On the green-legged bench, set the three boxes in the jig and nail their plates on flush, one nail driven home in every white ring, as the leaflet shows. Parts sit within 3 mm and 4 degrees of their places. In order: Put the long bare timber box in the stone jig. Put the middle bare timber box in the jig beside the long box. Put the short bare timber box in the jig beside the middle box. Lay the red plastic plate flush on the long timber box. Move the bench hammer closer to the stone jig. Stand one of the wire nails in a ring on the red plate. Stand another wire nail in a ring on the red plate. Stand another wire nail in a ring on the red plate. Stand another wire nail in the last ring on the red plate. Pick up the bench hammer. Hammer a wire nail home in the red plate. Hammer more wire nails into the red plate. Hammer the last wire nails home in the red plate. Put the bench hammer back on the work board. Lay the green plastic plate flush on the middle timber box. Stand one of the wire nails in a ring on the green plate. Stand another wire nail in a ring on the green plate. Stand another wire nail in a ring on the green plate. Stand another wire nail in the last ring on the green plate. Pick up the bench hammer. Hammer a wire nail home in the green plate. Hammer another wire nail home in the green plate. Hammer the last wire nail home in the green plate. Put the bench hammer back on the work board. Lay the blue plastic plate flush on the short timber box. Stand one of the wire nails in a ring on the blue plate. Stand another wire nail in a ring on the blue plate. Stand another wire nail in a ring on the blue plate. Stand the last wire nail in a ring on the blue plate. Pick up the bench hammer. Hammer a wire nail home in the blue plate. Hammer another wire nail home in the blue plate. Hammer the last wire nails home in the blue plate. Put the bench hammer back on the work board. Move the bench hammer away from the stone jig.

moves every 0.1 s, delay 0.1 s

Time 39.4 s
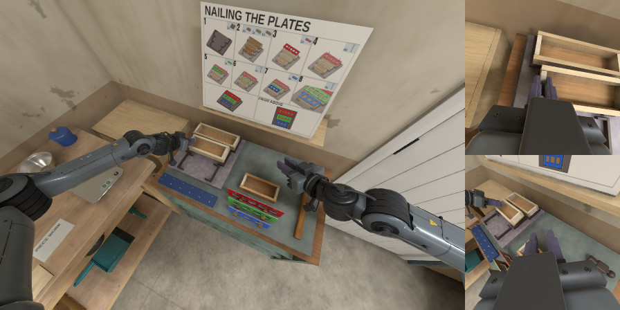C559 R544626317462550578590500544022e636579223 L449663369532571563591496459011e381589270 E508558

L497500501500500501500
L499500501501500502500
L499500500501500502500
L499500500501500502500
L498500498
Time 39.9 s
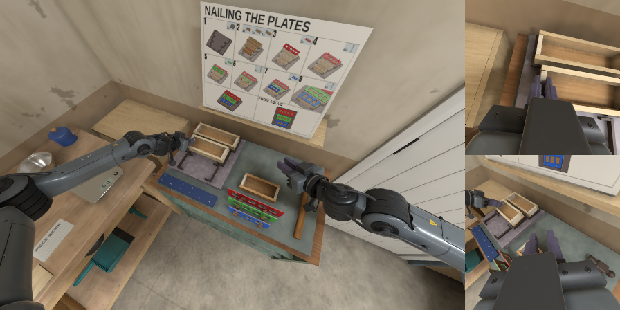C559 R544626317462550578590500544022e636579223 L449663369529571564591499459011e381589271 E508558

L498501496
L499502496498500501500
L500502499495500502500
L501503500493501503500
L501504500494500503500
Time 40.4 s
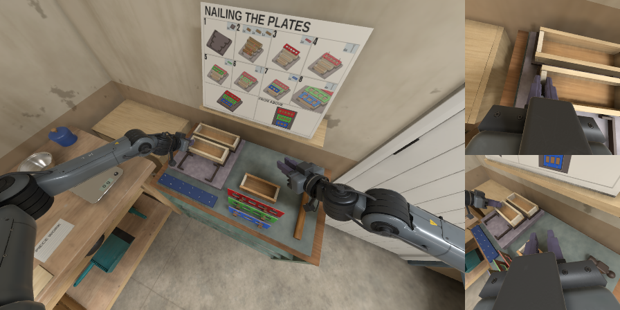C559 R544626317462550578590500544022e636579223 L448664368527576560591500459011e383588272 E508558

L501505500496500502500
L501505501
hold
hold
hold
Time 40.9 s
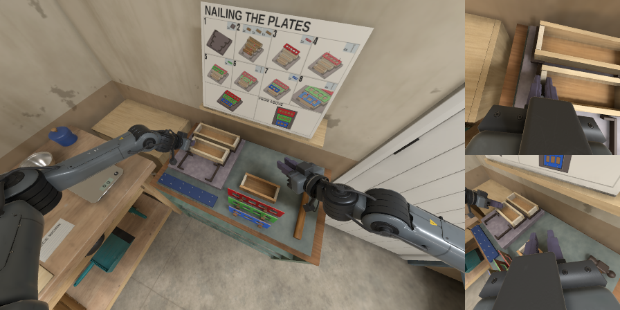C559 R544626317462550578590500544022e636579223 L449666369525578557591500459011e385588274 E508558

hold
L500500500500500500519
hold
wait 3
L500500500
L500498500
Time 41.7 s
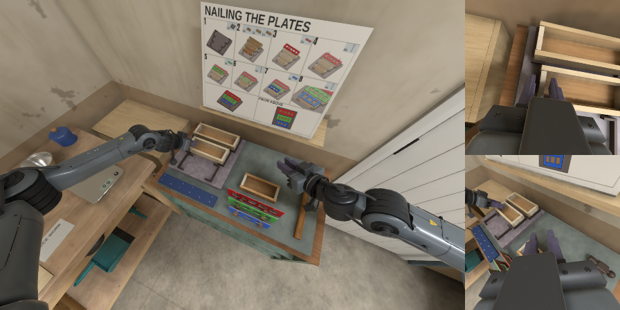C559 R544626317462550578590500544022e636579223 L449666369525578557591500459030e385588274 E508558

L500492500
L501484499
L508476494e497486501
L518473487498500501500e500486503
L530483479497500501500e506493506
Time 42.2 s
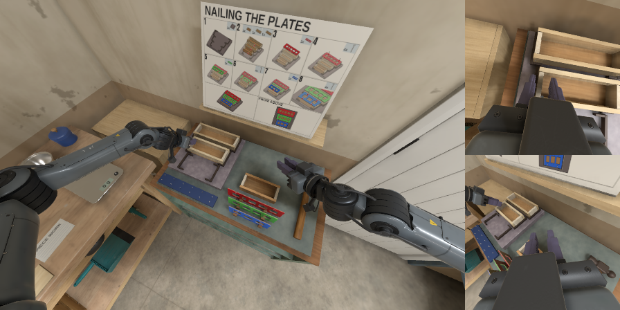C559 R544626317462550578590500544022e636579223 L450659368525578557591500459030e384585274 E508558

L539496471496500501500e514499510
L542501468496500502500e517500512
L543501468496500502500
L542501468495500502500
L542501468495500502500
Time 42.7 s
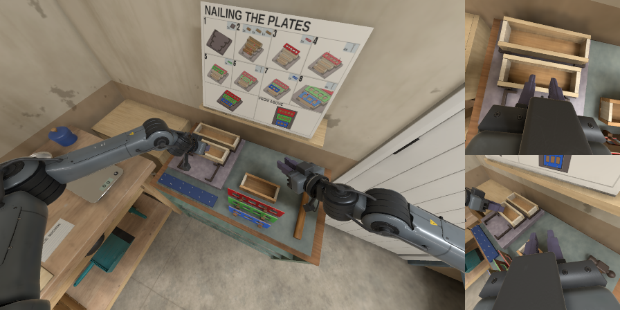C559 R544626317462550578590500544022e636579223 L473655351523583551591500459030e394584281 E508558

L542501468496500502500e532499516
L542502468496500502500
L541501469496501502500
L542501469496500502500
L542501468496500502500
